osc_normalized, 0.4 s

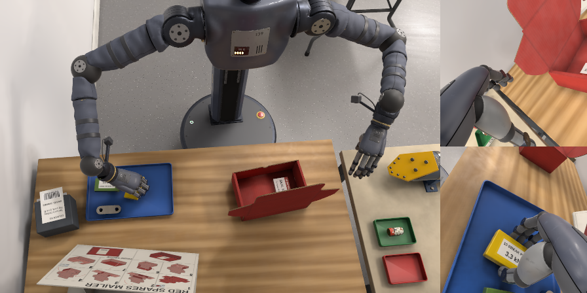R 437 -443 19, -2 0 -100, 31 95 -1, 49, tips 16 15 125, 21 79 126, 4 78 125, -13 77 122, -27 76 109. L 504 313 202, 22 -14 -97, -83 49 -26, 96, tips 15 12 123, 21 -106 124, 4 -106 125, -13 -106 122, -28 -104 102. Base. Camera 923 -246 1383, -40 9 -91, 14 99 4

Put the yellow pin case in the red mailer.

[0.000, 0.000, 0.000, 0.000, 0.000, 0.000, 0.04, -0.005, -0.020, 0.000, 0.000, -0.032, 0.001, 0.000, 0.014, 0.001, -0.001, 0.024, 0.001, 0.000, -0.036, 0.000, 0.000, 0.000, 0.000, 0.000, 0.000, 0.000, -1.00, 0.000, 0.000, 0.000, 0.000, 0.000, 0.000, 0.000, 0.000, 0.000, 0.000, 0.000, 0.000, 0.000, 0.000, 0.000, 0.000, 0.000, 0.000]
